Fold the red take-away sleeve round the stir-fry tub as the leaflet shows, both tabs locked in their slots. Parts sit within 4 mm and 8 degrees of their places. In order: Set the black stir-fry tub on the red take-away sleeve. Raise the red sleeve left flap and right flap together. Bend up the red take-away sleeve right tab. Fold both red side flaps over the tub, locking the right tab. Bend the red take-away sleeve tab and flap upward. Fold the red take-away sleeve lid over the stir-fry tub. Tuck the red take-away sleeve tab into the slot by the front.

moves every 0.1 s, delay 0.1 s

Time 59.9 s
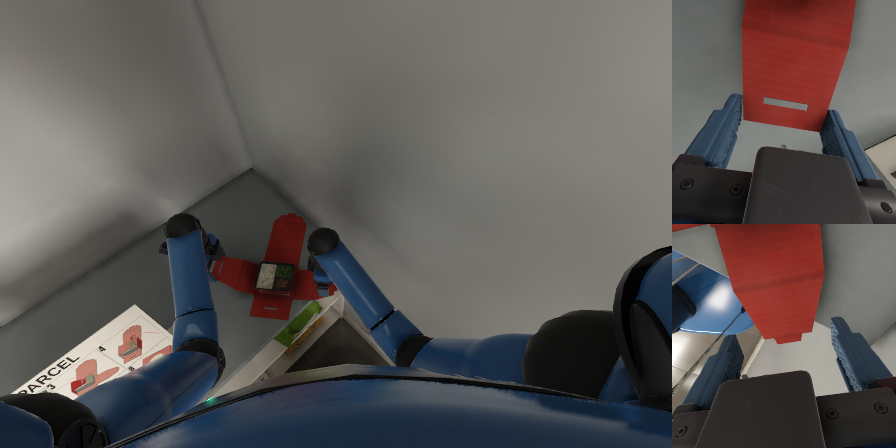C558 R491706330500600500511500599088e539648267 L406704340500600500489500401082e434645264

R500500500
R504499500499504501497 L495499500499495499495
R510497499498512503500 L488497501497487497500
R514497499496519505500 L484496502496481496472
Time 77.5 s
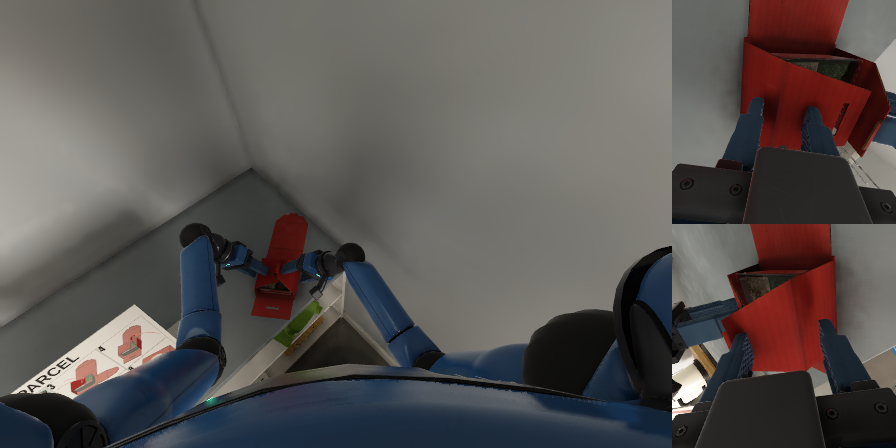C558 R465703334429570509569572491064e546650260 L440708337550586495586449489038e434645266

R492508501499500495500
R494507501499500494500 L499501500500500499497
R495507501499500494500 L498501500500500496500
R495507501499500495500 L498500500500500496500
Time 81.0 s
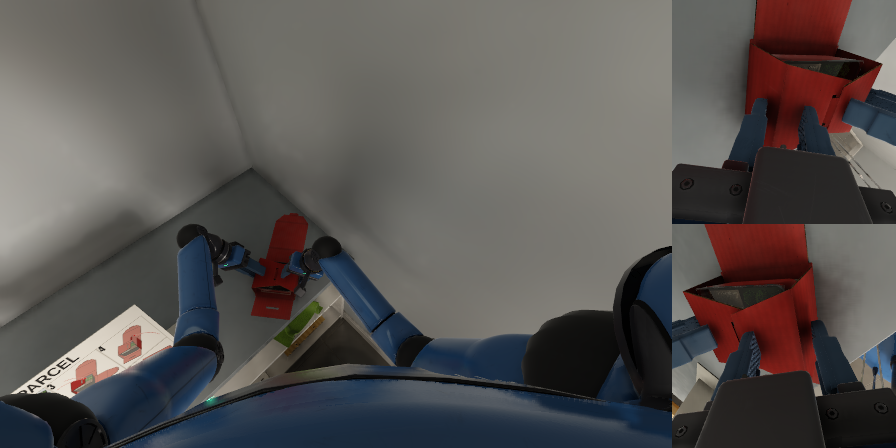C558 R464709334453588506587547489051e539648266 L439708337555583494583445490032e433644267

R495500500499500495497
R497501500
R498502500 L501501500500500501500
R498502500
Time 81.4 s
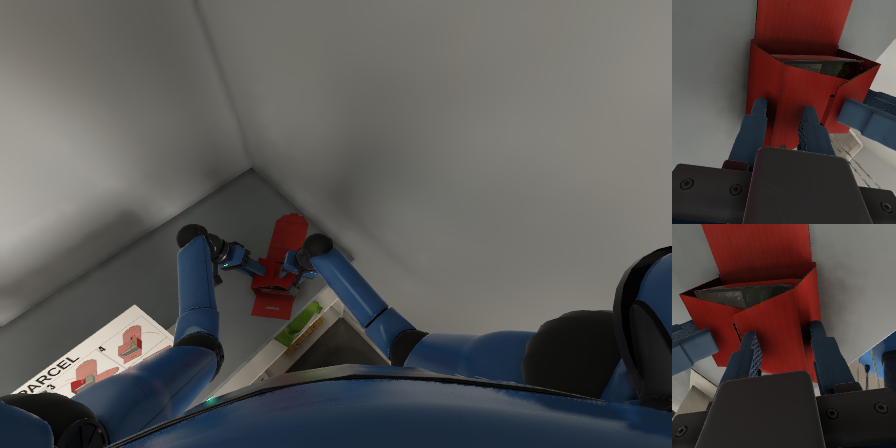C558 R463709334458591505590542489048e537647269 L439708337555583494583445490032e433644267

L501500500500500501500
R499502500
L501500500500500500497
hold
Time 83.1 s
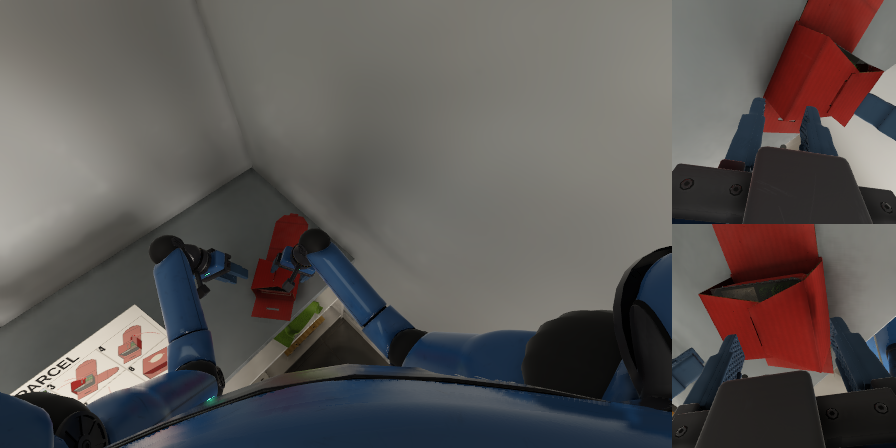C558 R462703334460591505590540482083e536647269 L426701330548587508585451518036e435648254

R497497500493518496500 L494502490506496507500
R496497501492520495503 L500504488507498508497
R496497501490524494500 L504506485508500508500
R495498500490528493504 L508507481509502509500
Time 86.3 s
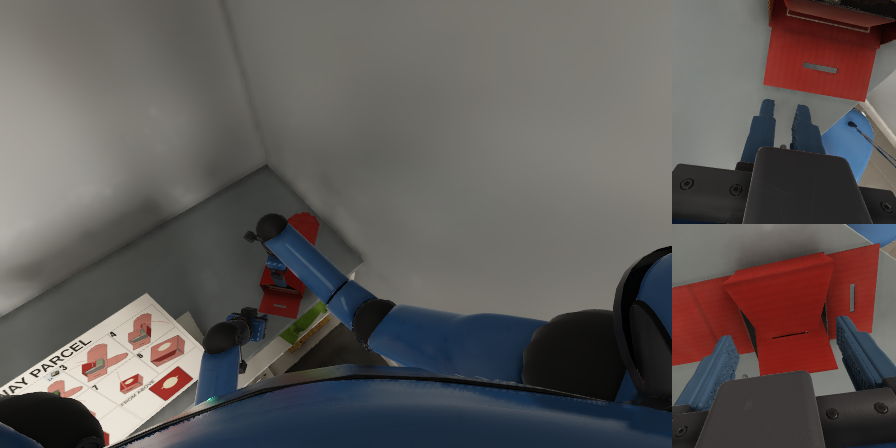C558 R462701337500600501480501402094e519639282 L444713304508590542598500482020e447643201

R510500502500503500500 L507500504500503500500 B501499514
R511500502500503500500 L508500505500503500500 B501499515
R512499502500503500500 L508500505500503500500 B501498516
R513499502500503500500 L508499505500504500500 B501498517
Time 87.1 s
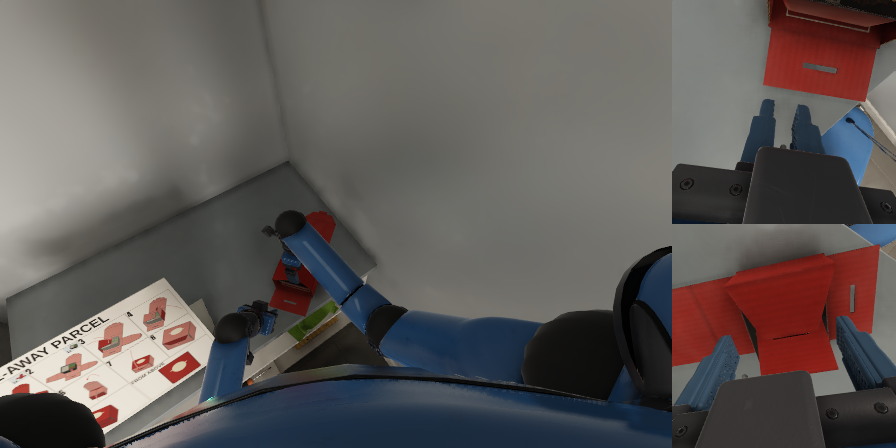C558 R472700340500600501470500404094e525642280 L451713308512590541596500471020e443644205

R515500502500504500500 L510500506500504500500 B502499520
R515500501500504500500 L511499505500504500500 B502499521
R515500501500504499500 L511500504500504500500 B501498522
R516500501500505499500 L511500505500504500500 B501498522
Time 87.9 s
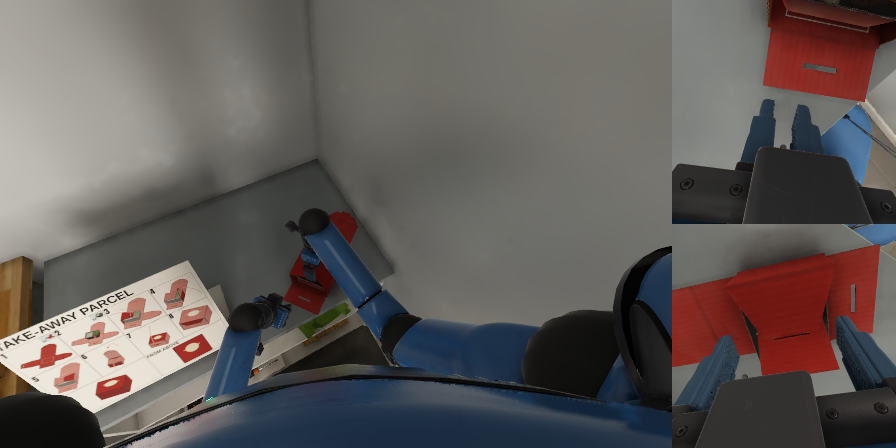C558 R486700341500600501458501409094e533645276 L461713312518590539591500459020e440646211

R517500500500505500500 L513500504500505500500 B502498524
R517500499500505500500 L513499503500505500500 B502498524
R518500499500505500500 L513499504500505500500 B502498524
R518500499500505500500 L513500504500505500500 B502498524
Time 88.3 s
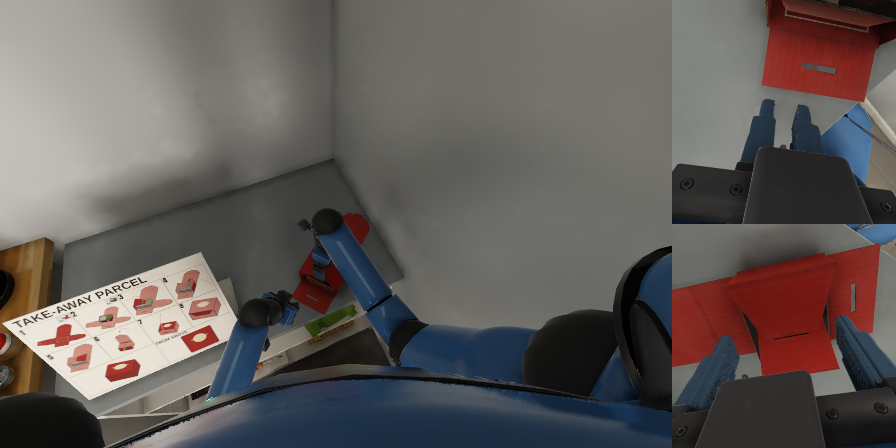C558 R494700341500600501451500413094e537647273 L466713314520590538588500452020e439647215

R518500498500505499500 L514500503500505500500 B502498524
R519500497500505499500 L514500502500505500500 B501498524
R519500498500505500500 L514499502500505500500 B501498525
R518500497500505500500 L514499502500505499500 B502498525
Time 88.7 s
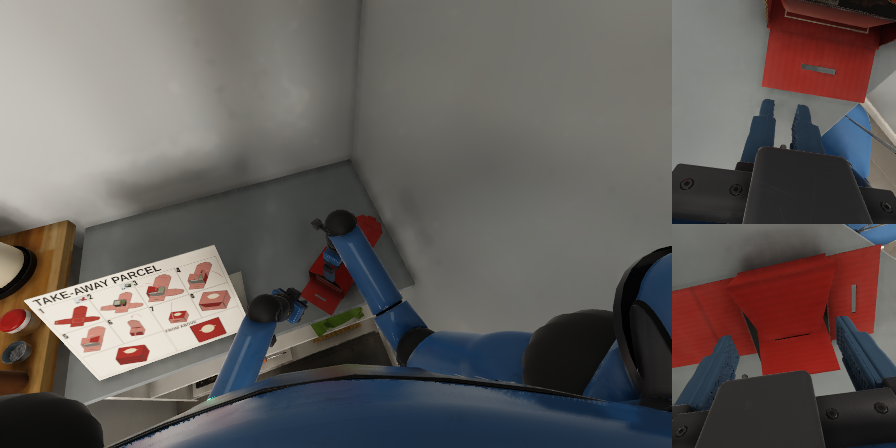C558 R502701340500600501445501417094e540648269 L473713315523591536584500446020e438648218

R517499497500505500500 L514500502500505499500 B502498525
R518500497500504500500 L514500503500505500500 B502498524
R518500496500504500500 L514500502500505500500 B501498524
R518500496500505500500 L514500501500505500500 B501498524
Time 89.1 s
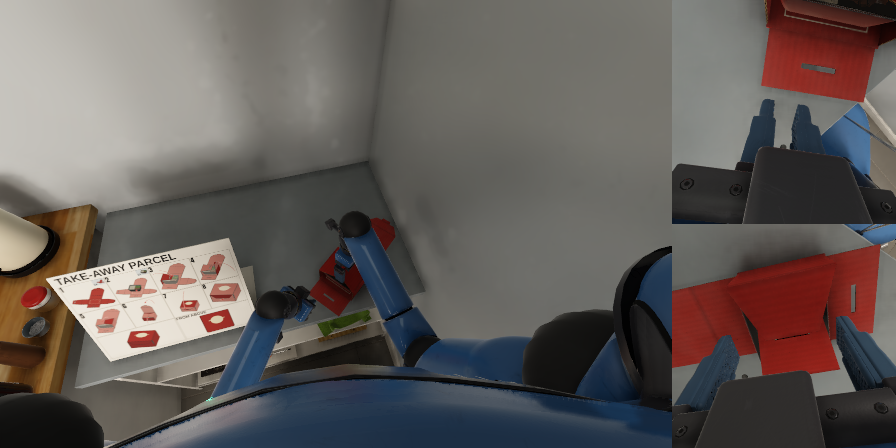C558 R510701339500600501439500421094e544649266 L479713317526590534580500439020e438649222

R517500495500505499500 L514499500500505500500 B502498524
R517499495500505499500 L514499500500505500500 B502498524
R517500495499505500500 L513500501500505500500 B502498524
R517500495500505500500 L513500501500505500500 B502498524
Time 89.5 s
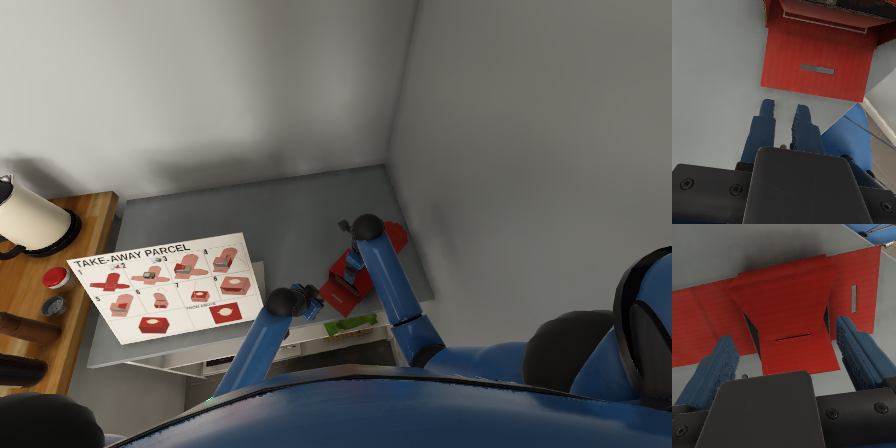C558 R518700337500600501433501426094e546649262 L485713317528590532575500434020e438649225

R516500494500505500500 L513500500500505500500 B502498523
R516500494500505500500 L514500500500505500500 B501499523
R516500494500504500500 L513499499500504500500 B501499523
R515500493500504499500 L512499498500504499500 B501498522
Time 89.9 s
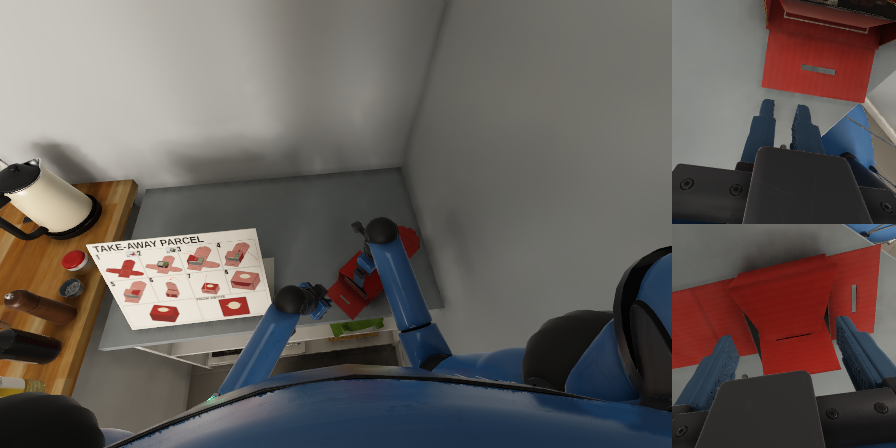C558 R526700334500600500427500431094e548650257 L491713317530590530569501428020e439649228

R514499493500504499500 L512500499500505499500 B502498521
R515500494500504500500 L513500500500505500500 B502498521
R515500494500504500500 L512500499499504500500 B501498521
R513500494500504500500 L511500498499504500500 B501498520
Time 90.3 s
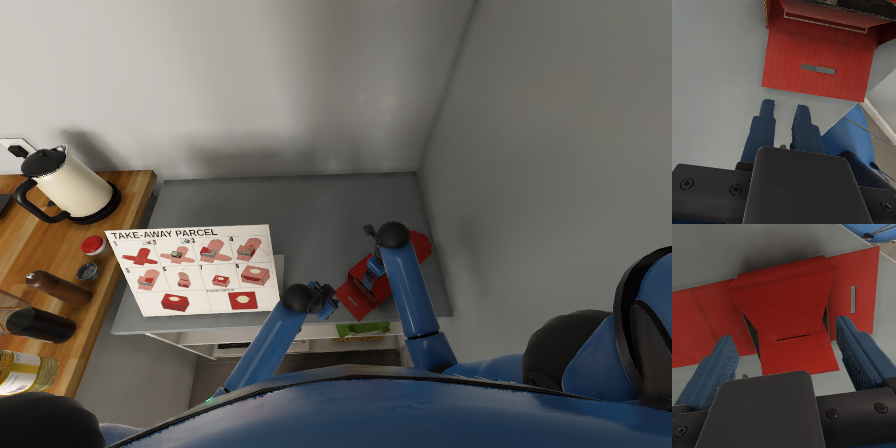C558 R532700332500600501423500436094e550650254 L497713317533590528564500423020e440650231

R513500493500504500500 L511499498500504500500 B501499519
R512500493500504500500 L511499498501504500500 B501499519
R511500493500504500500 L510500498500504500500 B501498519
R511500494500504500500 L510500498500503500500 B502498518
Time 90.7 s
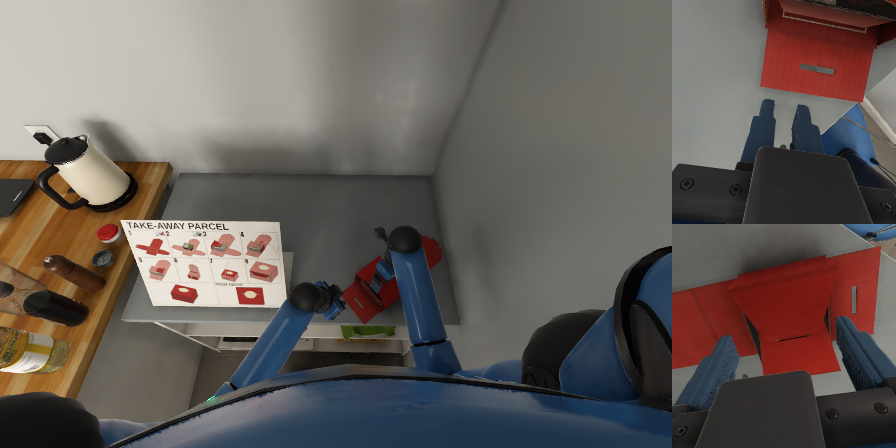C558 R538701329500600501419500441094e550650250 L502713316534590526559500420020e441650233

R512500495500503500500 L510500499500503500500 B502499517
R511500494500503499500 L509499499500503500500 B501499516
R509500494500503499500 L508499498500503500500 B501499515
R509499494500503500500 L508499497500503500500 B501499514
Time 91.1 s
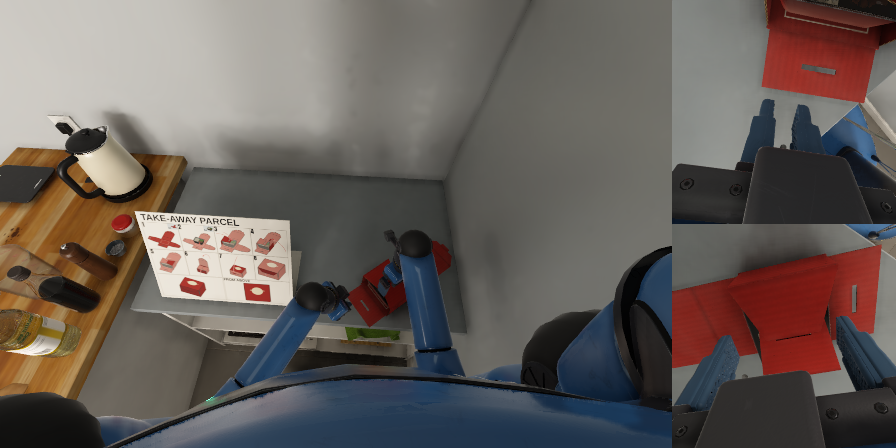C558 R543701326500600501417500445094e550650246 L505713315535591524556500417020e442650235

R509499494500503500500 L508500498500503500500 B501499514
R508500494499503500500 L507500498500503500500 B500499513
R507500495 L507500498500503500500 B501499512
R507500495500502500500 L507500498 B501499511
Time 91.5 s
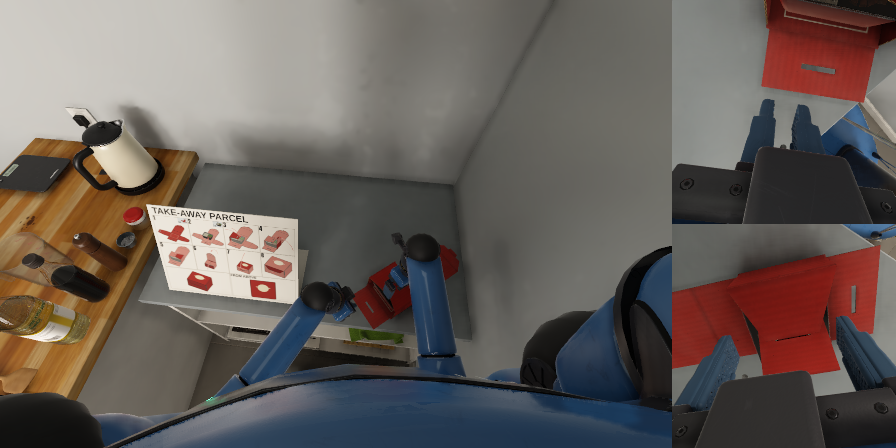C558 R547700323500600500414500450094e551650244 L510713314536591522551500414020e443650237

R507500496 L506500499500502499500 B501499511
R506500496500502500500 L505499499500502499500 B500499510
R505500496500502500500 L504499498500502500500 B500499509
R504500496500502500500 L504500498 B501499508
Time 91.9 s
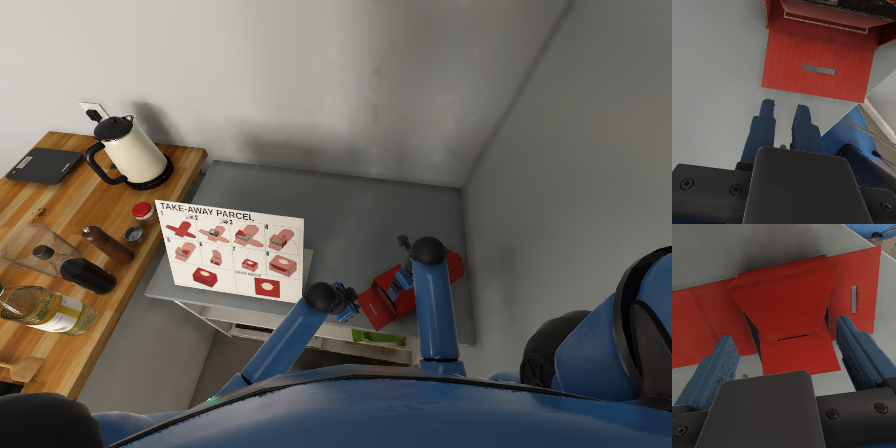C558 R550701321500600500412500452094e550649241 L512713314538590521549500413020e443650237

R504499496 L504500498500501500500 B501499507
R504500498500501499500 L504500499500501500500 B500500505
R503500499 L503500500500501500500 B500500504
R502499498500501500500 L501500499500501500500 B501500504
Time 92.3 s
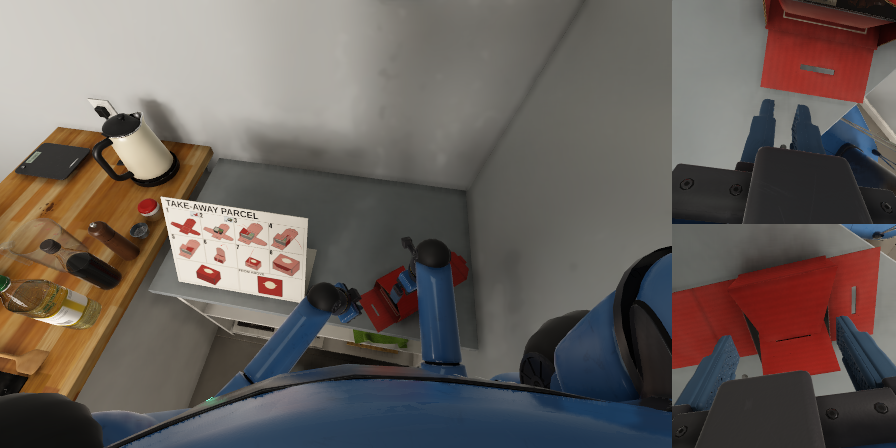C558 R552700320500600500411500454094e550649240 L514713313538590520547500412020e444650238

R501499498 L501500499 B500500503
R501500499 B500500502
hold
hold
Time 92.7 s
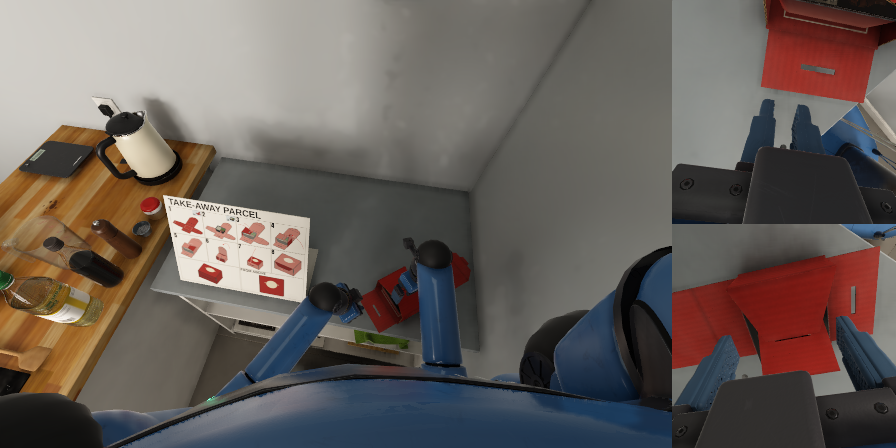C558 R553700319500600500411500455094e550649240 L515713313538590520546500411020e444650238

hold
R499502500 L500502500
R498505500 L500505500
R498509500500499500500 L500509500
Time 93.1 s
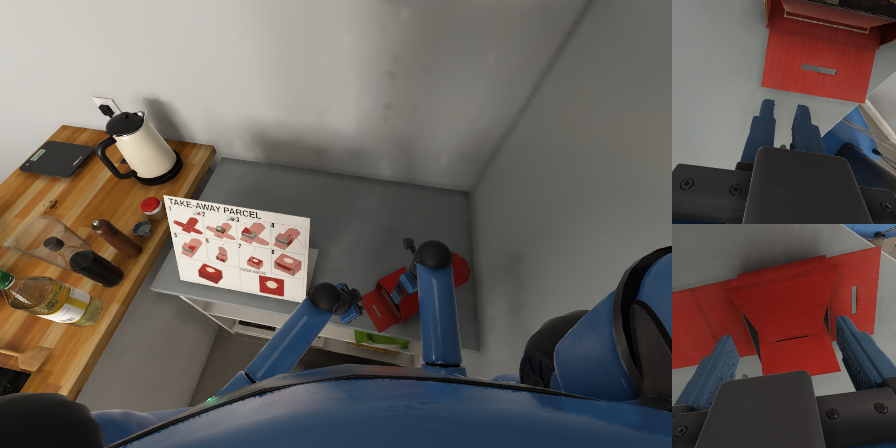C558 R552701319500600500411500455094e550649240 L515714313538590520546500411020e444650238

R497512501 L500512501
R496514501500499500500 L500514501500499500500
R496513501500499500496 L500514501
R498509501 L500509501
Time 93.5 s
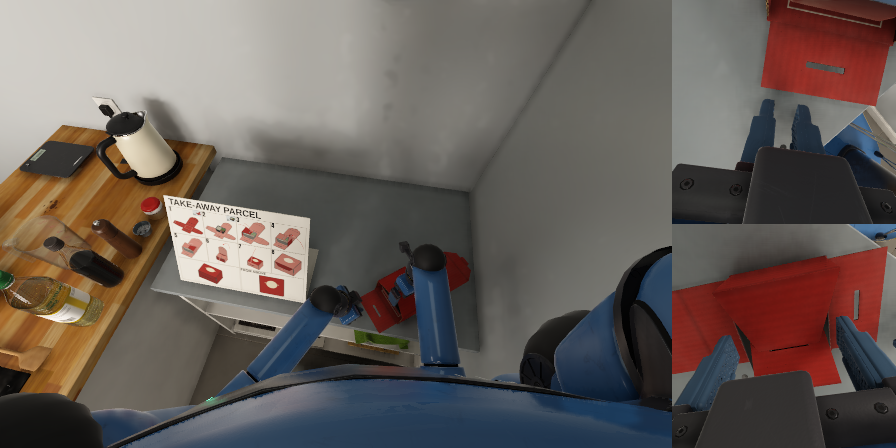C558 R551707320500600500412500453094e550649240 L515719313538590520547500412020e445650239

R500505501
R500502500
hold
hold
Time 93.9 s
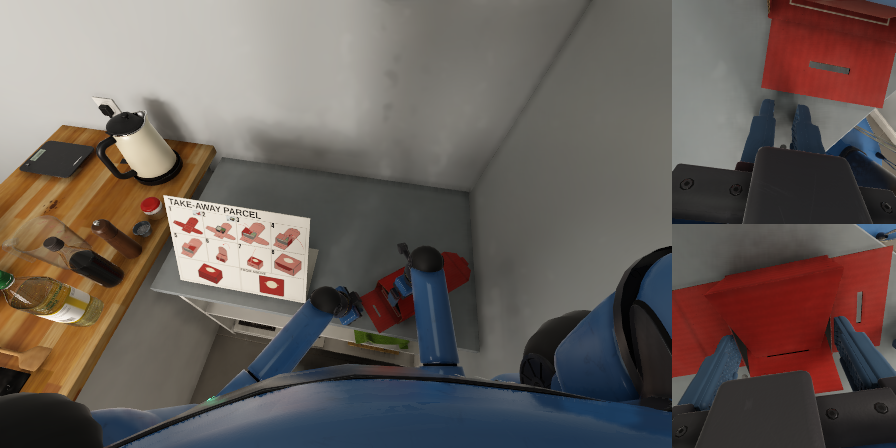C558 R551709320500600500412500453090e550649240 L515721313538590520547500412020e445650240

R500500500500500500481
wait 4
R500500500500499500490
hold
R500500500500500500500
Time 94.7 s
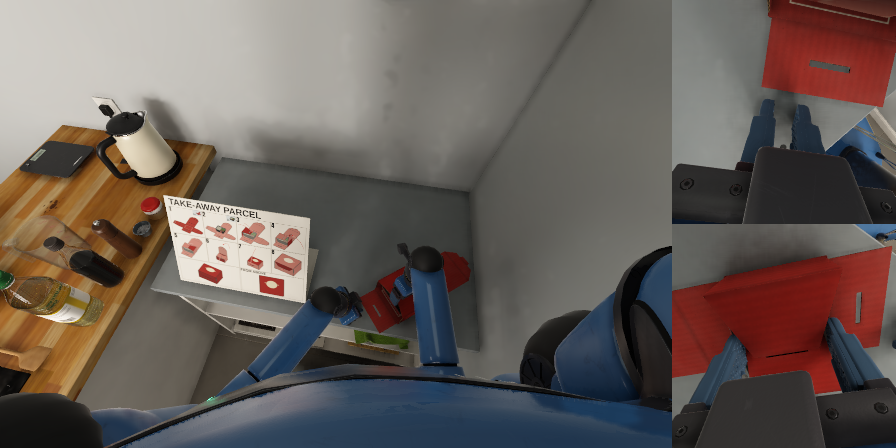C558 R551709320500600500412500453077e550649240 L515721313538590520547500412020e445650240

hold
R500500500500500501500
R501498500498500503500
R503497501497500506500
R504497502496500507500
R504497502496500506500 L502500500
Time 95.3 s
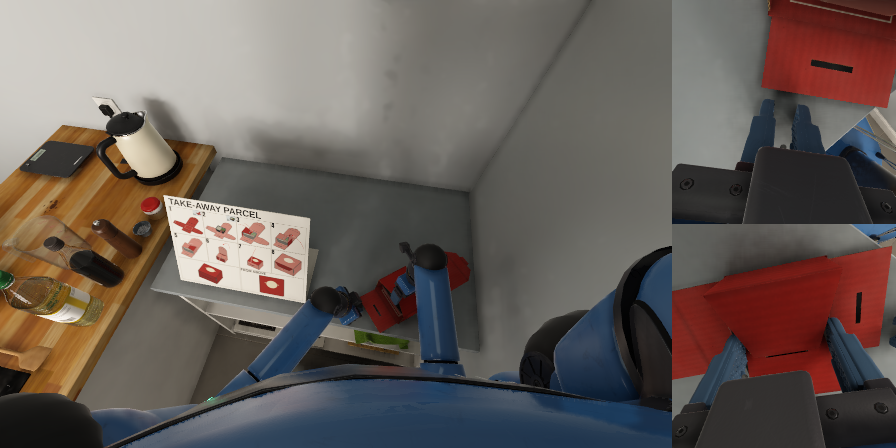C558 R551708320495600498412495453077e550649242 L515721313538590520547500412020e445650240

R502498501498500504500 L508500503
L513499506
R499501499501500498500 L512495506501499498500
R498502498503500495500 L510491505502500495500
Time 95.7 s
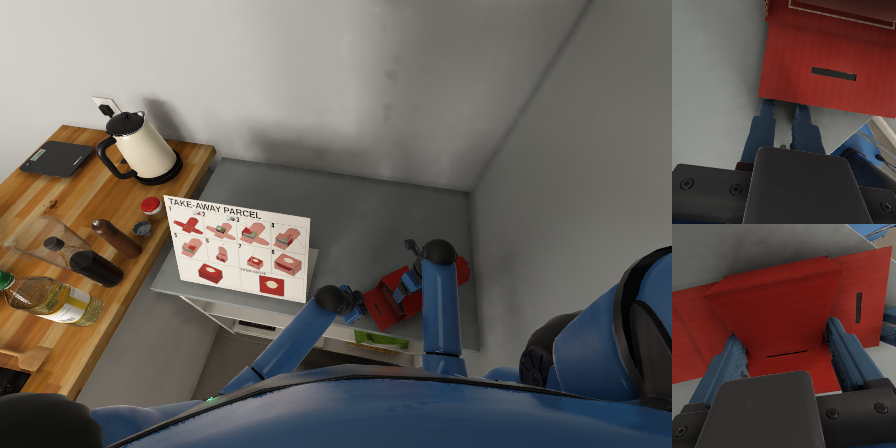C558 R552707321490599494412488453077e549650244 L518721315538590520547500412020e447650242

R495502497503500495500 L510487504503500494500
R494502497502499497500 L511485505503500495500
R495501498501499498500 L512486506502500497500
R497501499501500499500 L513489507501500498500
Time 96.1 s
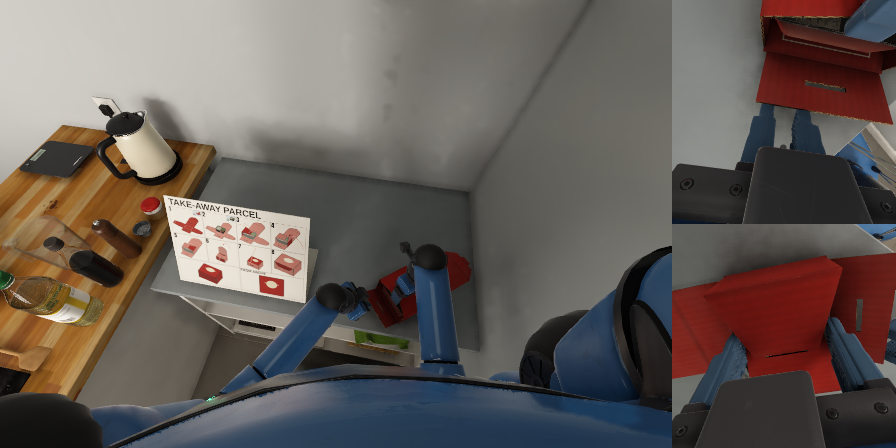C558 R551709320499600499412498453077e550649241 L522716317543587523547500412020e447650242

L512492507501500497500
R500500500500500500500 L510494506
L506496503501500499500
hold
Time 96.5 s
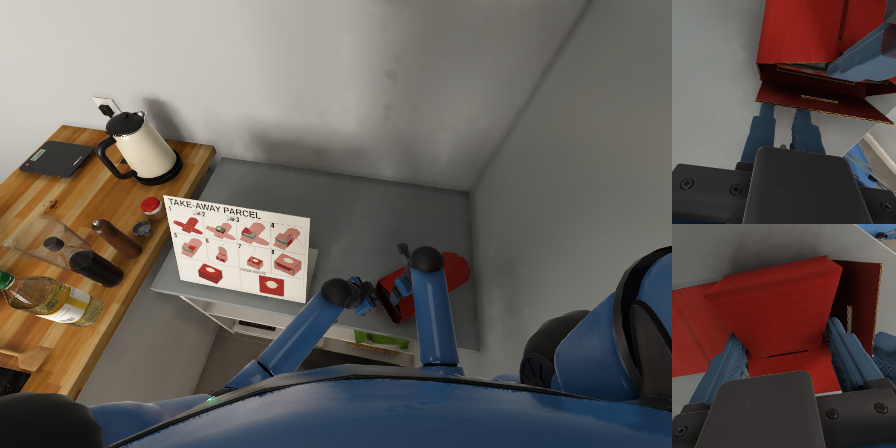C558 R551709320500600500412500453077e550649240 L527712320546585525547500412020e449650244

hold
hold
L497498499
L494496497499500501500
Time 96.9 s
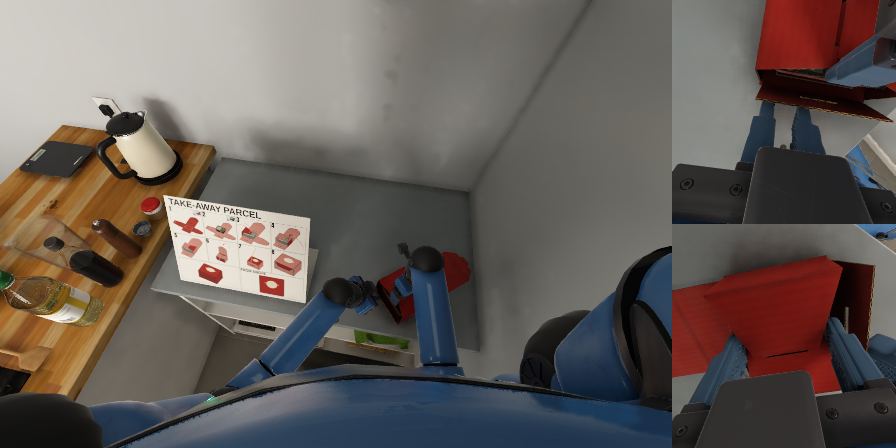C558 R551709320500600500412500453077e550649240 L527712320546585525547500412020e449650244

L489493494498500502500
R500499499 L485489492498500503500
R500499500500498500500 L483488491499500504500
R500499500500495500500 L483490491499500503500
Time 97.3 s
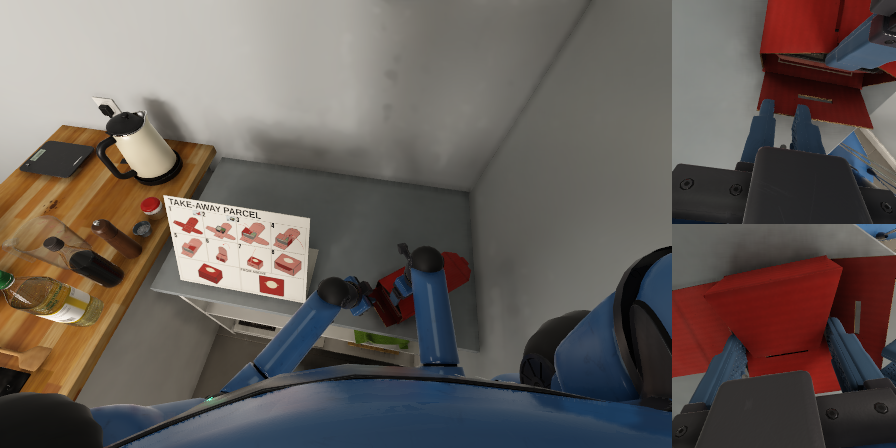C558 R551709320500600500412500453077e550649240 L523709317544587523547500412020e447650242

R500499501500492500500 L486492491498498501500
R501499501500488500500 L490494493498495500500
R501499502500484500500 L491495494497493500500
R502499502500480500500 L492495494495490498503
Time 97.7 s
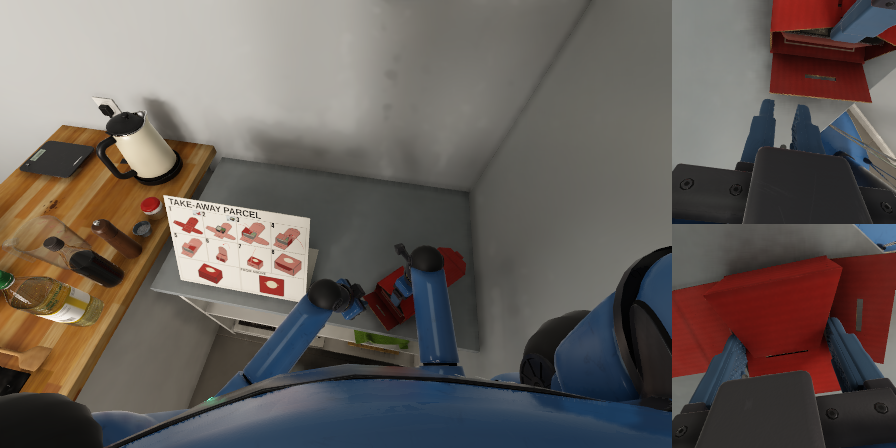C558 R551709320500600500418500442077e550649240 L516705314541588523551499414020e443650237

R502499502500476500500 L493495495494487497500
R502499503500473500500 L494496495494485497504
R503499504500470500500 L495496495493483496500
R503498504500467500500 L495496495492481495500
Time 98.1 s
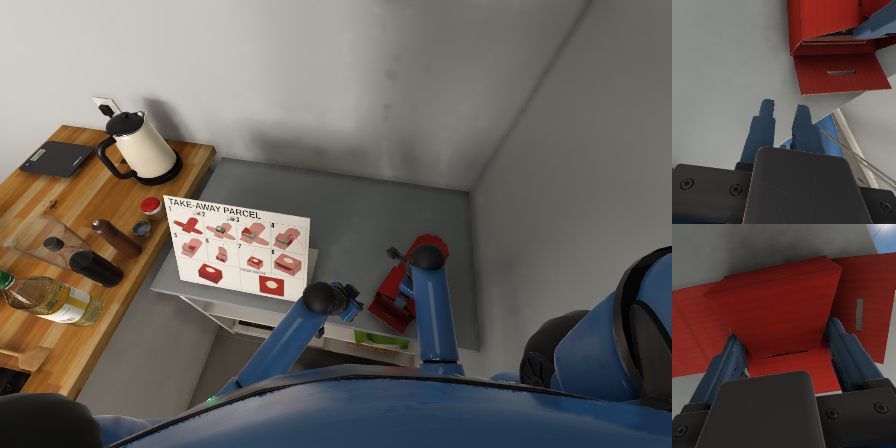C558 R552709321500600500444500417077e550649241 L513703311540589523566490425024e441650234

R503498505500464500500 L495496495492479495500
R504498506500462500500 L495497496491478495504
R504499506500460500500 L496497496491478494500
R503499505500459500500 L496497496491477494500
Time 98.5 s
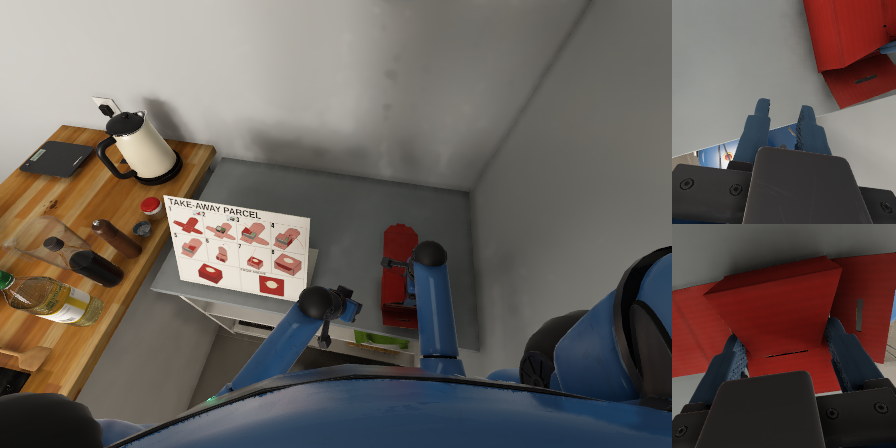C558 R553709324500600500496500400077e550650244 L511701309539589524584476452028e439650232

R502498505500457500500 L496497496490477494500
R501498506500456500500 L496497496490477493504
R500499506500456500500 L496497497491477493500
R500499505500456500500 L496497497492477494500
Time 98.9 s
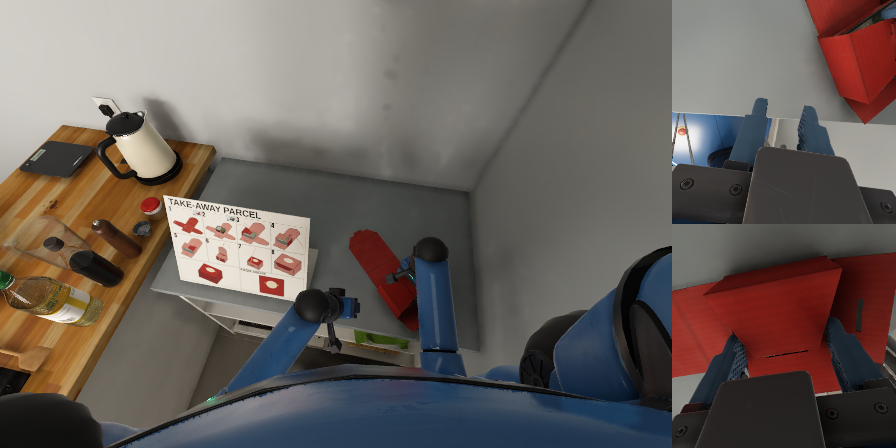C558 R554709326500600500558500419077e550650246 L509700308539589525592462488032e437649229

R499499505500457500500 L496498497492478494500
R498499505500458500500 L496499497492480494503
R496498506500461500500 L495498497493481494500
R493498507500464500500 L494498497494483494500
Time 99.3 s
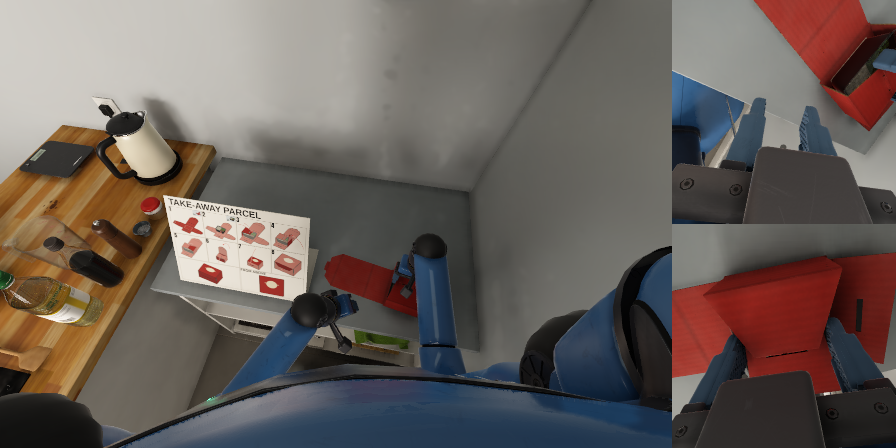C558 R554709328500600500596500473077e550650249 L507699306539588527586455524035e436649227

R488499508500470500500 L494499497495486495500
R484499509500476501500 L494499497496488496500
R484498509500482501500 L493499497497490497500
R485499508500486500500 L492499497498493497500
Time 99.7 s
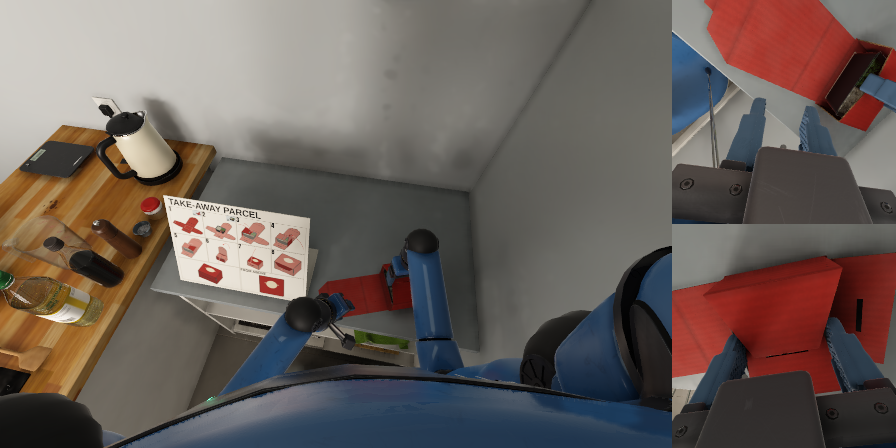C558 R550709332500600500599500515077e550650252 L505698305539587529575452545035e433649224

R486499506500489500500 L491500497500496497500
R488498506500491500500 L489501497501499498500
R490499504500493500500 L486504497503501496500
R492499503500495500500 L483508499504503494500
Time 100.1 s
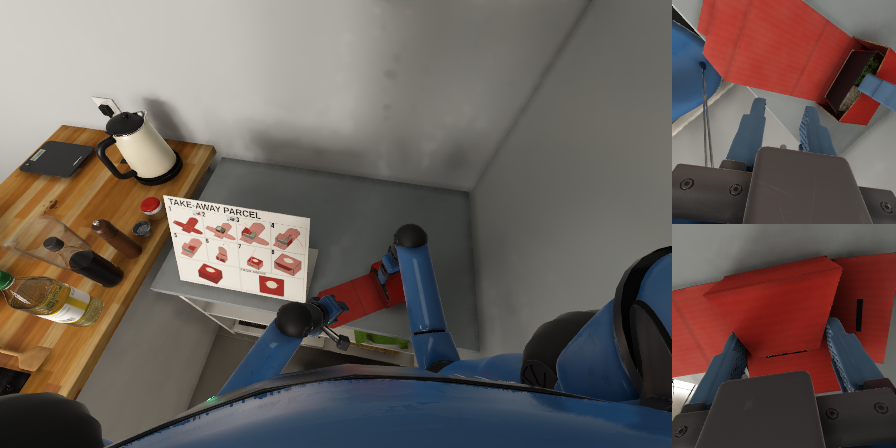C558 R543709335500600500593500537077e550650256 L501699304541586531568449552035e431648220

R495498502500497500500 L480512500504505492500
R497498501499498501500 L478513500504506490500
R500498501499499503500 L476515501506506489500
R502498502498500504500 L474517501507507489500
